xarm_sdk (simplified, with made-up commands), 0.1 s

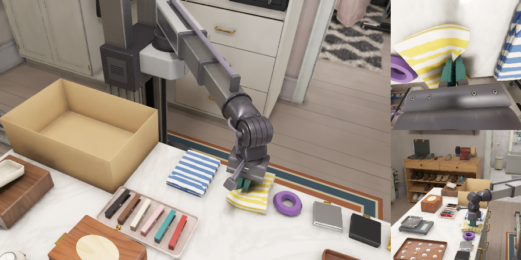R 533 -520 20, 0 0 -100, -100 -4 0, 5. Camera 622 -1117 693, -28 71 -65, 91 41 5
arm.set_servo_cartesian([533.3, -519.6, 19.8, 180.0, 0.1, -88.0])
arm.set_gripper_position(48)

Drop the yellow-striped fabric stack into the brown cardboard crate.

arm.set_servo_cartesian([538.6, -519.7, 18.8, 179.8, 0.1, -87.9])
arm.set_gripper_position(5)
